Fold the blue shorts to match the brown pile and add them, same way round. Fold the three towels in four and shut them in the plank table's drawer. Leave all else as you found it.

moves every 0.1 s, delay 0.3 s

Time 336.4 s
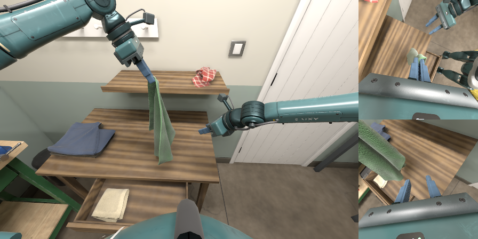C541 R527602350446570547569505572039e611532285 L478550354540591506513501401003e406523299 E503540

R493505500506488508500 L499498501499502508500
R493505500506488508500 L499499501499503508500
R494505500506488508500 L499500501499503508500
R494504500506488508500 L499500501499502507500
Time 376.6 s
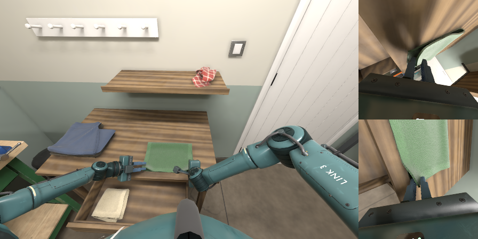C541 R517666342493576564504436576013e572570301 L455665344570556544504436577017e390590265 E503540

hold
R500499500 L500499500
R500498499 L498498499
R501496497500500500504 L496497498500500500504
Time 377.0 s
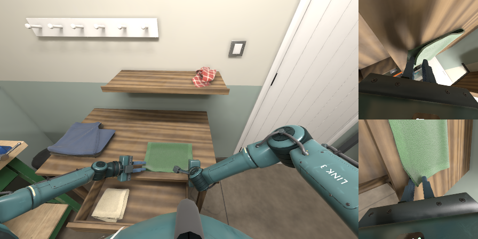C541 R517666342493576564504436576021e572570301 L455664344570556544504436577022e390590265 E503540

R501494495 L494496496
R501493493 L493495495
R501492490 L491494494
R501491488500500500504e503492502 L491493493500500500504
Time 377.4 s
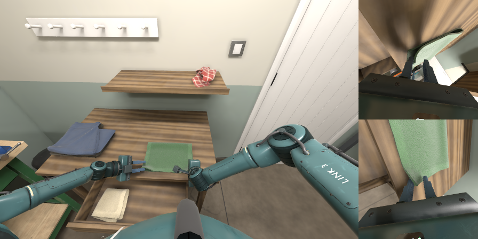C541 R517664341493576564504436576025e573569302 L454664343570556544504436577026e388589264 E503540

R501490488e502492502 L490492492
R501489489500500500505e503492502 L489490492500500499505
R501485490e505489502 L488486492
R502481493500500500505 L488482493500500500505
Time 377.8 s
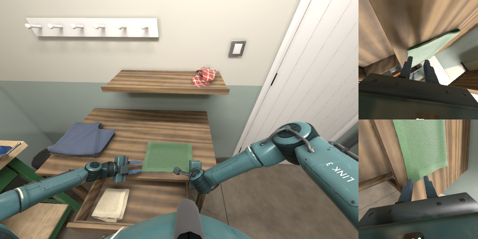C541 R518661337493576564504436576029e574566302 L450661341570556544504436577030e385586261 E503540

R501476495 L488476494
R501474497 L488474495
R501482498 L492482497
hold
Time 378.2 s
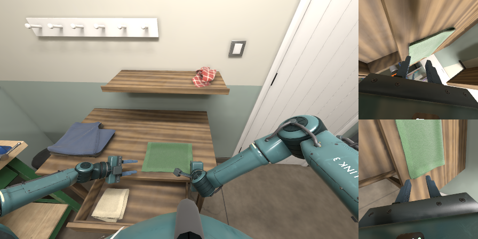C541 R518654333492576564504436577039e577560303 L445654337570556544503436577040e379579258 E503540

hold
hold
hold
R501500500500501500500 L502500501 B500500501
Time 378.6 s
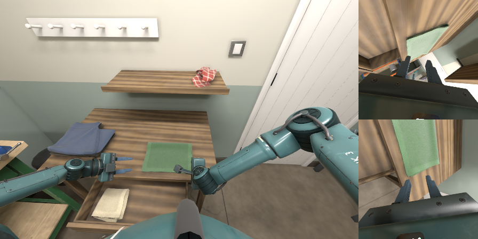C541 R518648333492576564504436577039e579557303 L443648336570556544503436577040e377576256 E503540

R503500500 L504500502500501500500 B500500504
R506500499500501500500 L506500503 B500500507
R508500499500502500500 L508500504500502500500 B500500510
R510500499500503500500 L511500504500503500500 B500500512
R511500498500503500500 L512500505500503500500 B500500514
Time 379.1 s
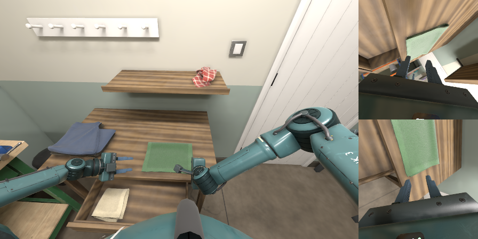C541 R519648332493576564504436577039e579557303 L444648337571556543504436577040e377576257 E503540

R513500497500503500500e506499498 L514500506500503500500 B500500517
R515500497500504500500e508497498 L516500507500504500500 B500500519
R517500497500504500500e509498497 L517500507500504500500 B500500520
R517500496500504500500 L519500507500505500500 B500500522
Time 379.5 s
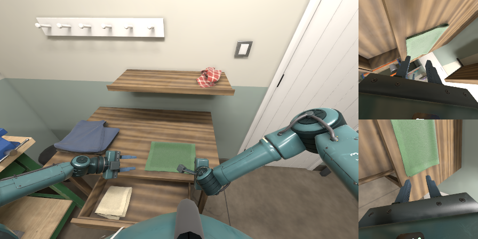C541 R523648332495576565507436576039e582557303 L448648339572556541507436576040e379578260 E503540

R518500496500505500500 L519500507500505500500 B500500523
R518500495500505500500 L519500507500505500500 B500500523
R518501494500505500500 L520500507500504500500 B500500523
R518501494500505500500 L521500506500505500500 B500500524
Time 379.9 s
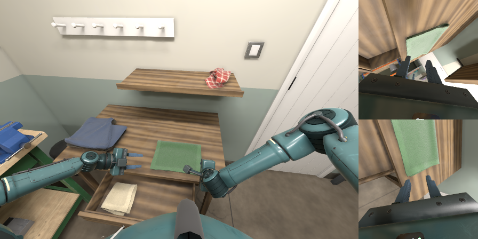C541 R530648330499576565512436576039e586557301 L456648342575556536512436576040e383580266 E503540

R518500495500505500500e507495498 L521499506500505500500 B500500524
R517500494500504500500e502491501 L520500506500504500500e511502515 B500500523
R515500495500504499500e500490502 L519500505500504500500 B500500521
R514500495500504500500e499490502 L517499505501504500500 B500500520
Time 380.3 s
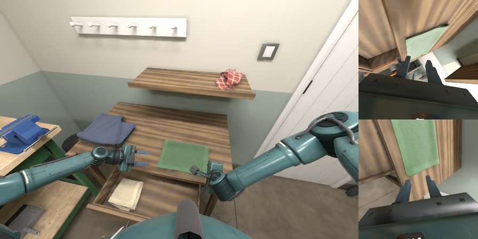C541 R538648328504576565518436575039e591556300 L464648345577556530517436575040e388583271 E503540

R514500494500504500500e498491502 L516500503500504500500 B500500518
R512499495500503500500e497491502 L514500503500503500500 B500500516
R510500496500503500500e498492502 L512500502500503500500 B500500514
R508500497500502500500e496494502 L511499502 B500500512
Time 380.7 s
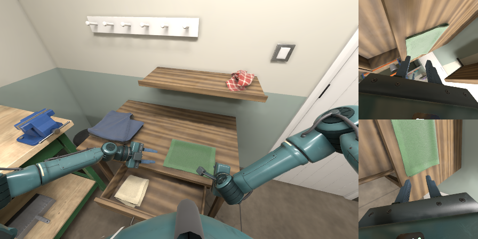C541 R545648325508576564522436573039e591552300 L472648347579556526521435573040e392583277 E503540

R507500497500502499500e498497501 L508500502500502500500 B500500510
R504500498e498498501 L506500501 B500500507
R503500499
hold
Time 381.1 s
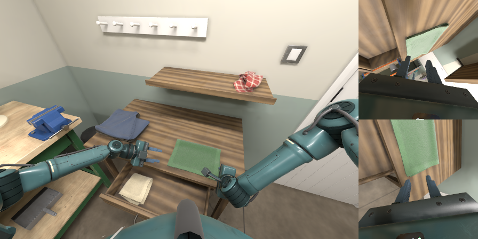C541 R549648324510576564525436572039e590549300 L477648348580556523524436573040e396584280 E503540

hold
hold
R499498505499497499500 L500498500502501502500
R499496510497494498503e504490499 L501496499503503504500
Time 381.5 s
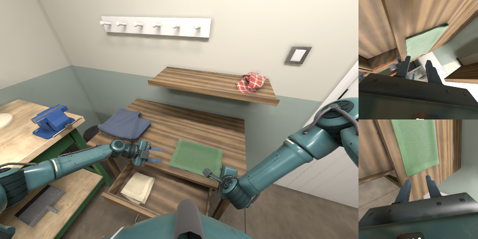C541 R550648323511576564525435572039e590549300 L478648348580555522525436572040e396585281 E503540

R499495513496492497500e510491496 L501495499504504505500
R499495514496491497500e512492495 L501495498504504506503
R498494515496490497500e511492495 L502494498505505506500
R497494516496489496500e509494496 L503494498505505506500
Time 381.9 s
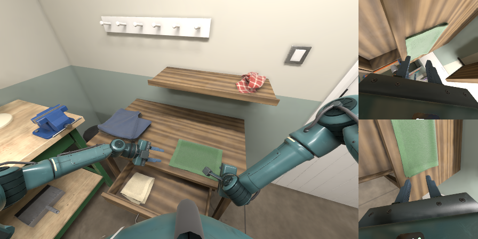C541 R549646327509578562518437576042e592547299 L478647348578558522530434569040e396582282 E503540

R497493516496489496500e508493496 L504494498506505507500e499494504
R497493517495488496503e506492496 L504494498506505508500e499487508
R497493517495488496500e504491497 L504493497506505508500e499483510
R497493518495487496500e502491499 L505493498506506508503e500483510
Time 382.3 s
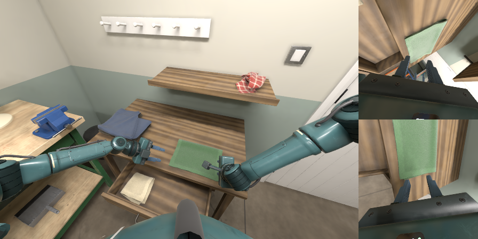C541 R548644332504581559504441581042e596544298 L479645347575563521539433563043e395579284 E503540

R497493518494487495500e499490500 L506494497506506508500
R496493518494486495500e497490501 L507493497507506508500
R495493517494486495500e495490502 L507493496507506509500
R495493517494486495503e493491503 L508493497507507509503
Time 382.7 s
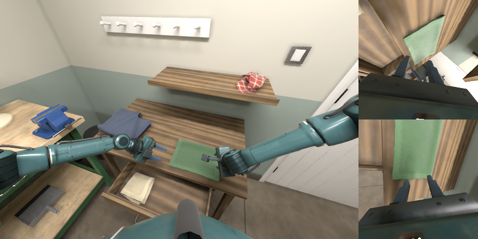C541 R547641340499585553486447584045e597540297 L481642346568570521552433553046e395572288 E503540

R495493517494485495500e490490504 L509492497507507509500
R495493517494485495500e490492504 L509493496507507509500
R494493516494485494500e490495504 L509493496507507509500
R493493515494485495503e492501504 L510493497507507510503
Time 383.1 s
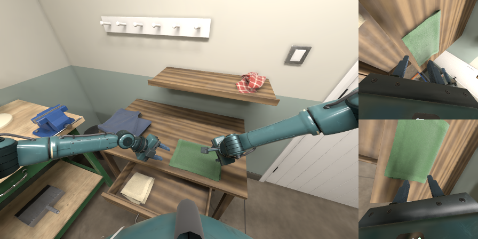C541 R545638347495589545466456583048e594536298 L484640345561576523565436540049e397566292 E503540

R493494514494486495500e495506503 L511494496508507511500
R494494514494487495500e496511503 L512494496509508511500
R493494513494487496500e496513503 L513494497509508511500
R492494513495488496504e495513503 L513493499509508511504
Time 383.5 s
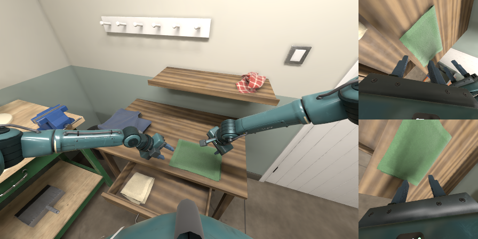C541 R542635354493593535446467577051e590536300 L489636343552581525577442527052e400563296 E503540

R492495513495488496500e490512505 L515493499509508511500
R493495513495488496500 L516494498509508511500
R493495512495488496500 L517495498508508511500
R492494512496488496504 L518494499508508511504
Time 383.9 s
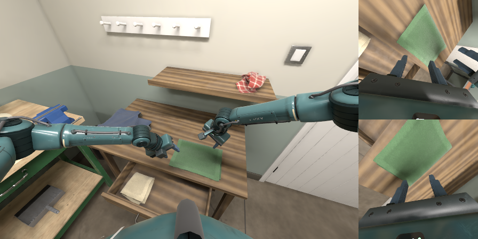C541 R539632360493596526431476568055e587541301 L494633343542585531588453510056e407560301 E503540

R492495510496489496500 L519495500508507510500
R493495510496489496500 L519494500508507510500
R493495510496490497500 L519495499508507509500e528491511
R493496509496490497503 L519495500507507509503e528490510
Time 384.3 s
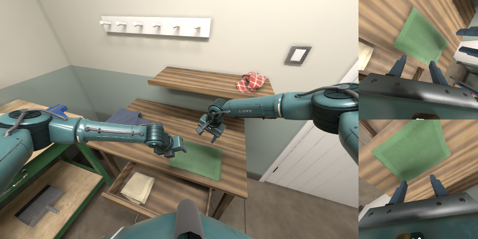C541 R536630365495598518419485556059e581543304 L501631342532587537595468494060e416559306 E503540

R492496508496491497500 L518495500507506509500
R493497507496491497500 L517496500506505508500
R493497507497492497500 L517496500506505507500
R494497507497493497500 L516496500506505507500
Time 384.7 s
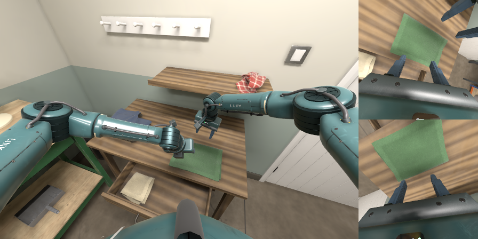C541 R533628369497599512411492544062e573546306 L510629342524587544597482482063e428556310 E503540

R494497506497493497500 L515496499505505507500
R495498504498494498503 L513497500505504506503
R497499502499496499500 L508498500
L503499500501501501500
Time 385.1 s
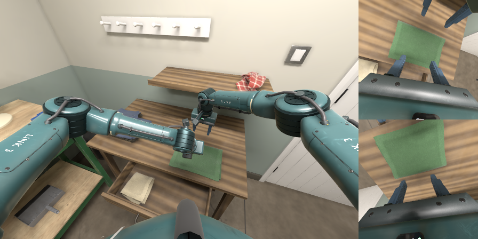C541 R530627372500600506406498534062e564549307 L517627342518585550596495474063e438554312 E503540

hold
L500500500500500500503
hold
hold
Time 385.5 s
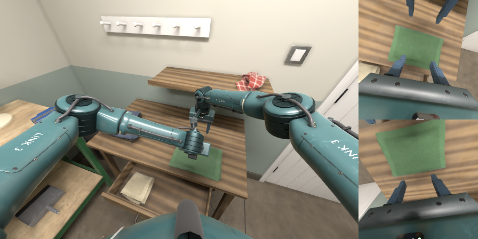C541 R529626373501600505404500529065e562550307 L519626342516584552596500471063e441554312 E503540

hold
hold
R500502500 L500502500
R500507500e498507500 L500507500e500505501
R499514500e498515500 L500514500e500512501
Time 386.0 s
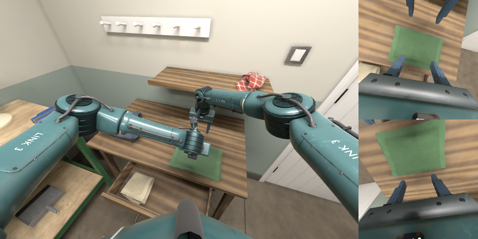C541 R529626373501600505404500529065e562550307 L520626342516584552596500471066e441554312 E503540

R499521500e498521500 L500521500e500519501
R500526500e498525500 L500526500e500524500
R500524500e498523500 L500524500e500523500
R500521500e499520500 L500521500e500521500
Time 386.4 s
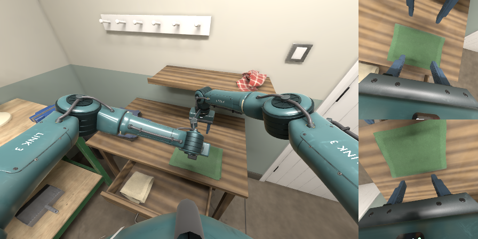C541 R529627373501600505404500529065e561550307 L519627342516584552596500471066e441554312 E503540

R500519500e499519500 L501519500e500520501
R500520500e499520500 L500520500e499520501
R500520500e500521500 L500520500e500520501
R500521500e500522500 L500521500e499521500
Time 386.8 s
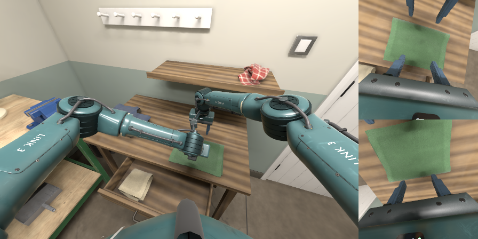C541 R529628373501600505404500529065e561550307 L520628342516584552596500471066e441554312 E503540

R500518500e500519500 L500518500e499519500
R500516500e499517500 L500516500e499517501
R500516500e500517500 L500517500e499517501
R500518500e500519500 L500518500e500518501
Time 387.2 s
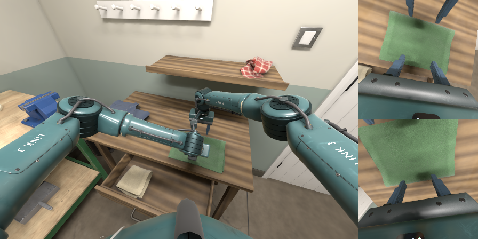C541 R529629373501600505404500529065e561552306 L520629342516584552596500471066e441555312 E503540

R500515500e501517500 L500515500e499516501
R500508500e501510500 L500508500e499509501
L500502500e498504500
hold
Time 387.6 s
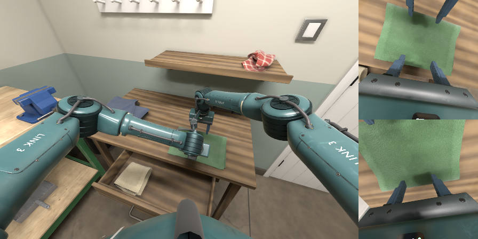C541 R529628373501600505404500529065e561551306 L520627342516584552596500471066e441554312 E503540

hold
hold
R501505501 L501505502
R501510501 L501509503500501500500
R501514502 L502513505
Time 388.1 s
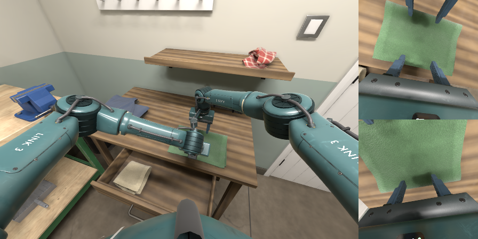C541 R529627373501600505404500529065e562550307 L520627342516584552596500471066e441554312 E503540

R501516503500501500500 L502514506
R501516504 L502515506
R502516503 L502515506
R501514503 L502513505500501500500
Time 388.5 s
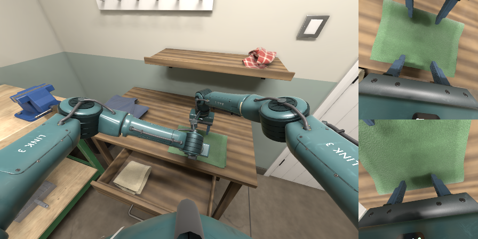C541 R530631373501600505404500530065e559554306 L520631344516584552595500470066e442557312 E503540

R501512503 L502510504e505502500
R500507501 L501506502
R500502500500500500497
R500500500500500500509
